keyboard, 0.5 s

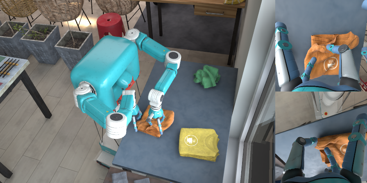R -172 1278 934, 0 100 1, 99 0 16, 30, tips 0 -22 123, 96 0 109, 0 21 124, -97 0 108. L -40 1277 892, -8 99 -12, -95 -11 -28, 42, tips 0 28 123, 96 0 109, 0 -28 123, -96 0 109. Base. Camera 1369, -9 74 67, 99 12 0

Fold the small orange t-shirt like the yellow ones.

R> a6 s10 q7 x1 L> a9 f12 w2 i1 q8 x1
